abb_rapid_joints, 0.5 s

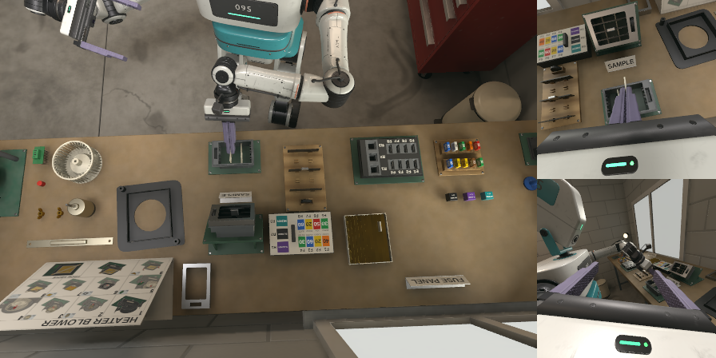R joints 13 56 37 110 -36 90 -16, 320 -276 341, 14 99 -7, 93 -16 -33, 128. L joints 94 15 -85 104 -119 99 94, 522 26 115, 56 9 -82, 16 -99 0, 2. Torso joints 294. Base. Camera 805 209 1095, -21 -5 -98, -20 98 0
T_ROB_R: MoveAbsJ [13.0,55.8,36.9,110.4,-35.6,90.2,-16.1], vmax, fine, tool0;
T_ROB_R: g_MoveTo 128.0;
T_ROB_L: MoveAbsJ [94.4,14.8,-85.4,103.8,-119.1,98.6,94.4], vmax, fine, tool0;
T_ROB_L: g_MoveTo 1.7;
Set_torso [293.6];
Set_base [0.0,0.0,0.0];

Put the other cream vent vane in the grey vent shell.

T_ROB_L: MoveAbsJ [92.6,10.7,-87.1,100.8,-120.9,99.8,100.0], vmax, fine, tool0;
T_ROB_L: g_MoveTo 0.0;
Set_base [0.2,0.1,0.0];
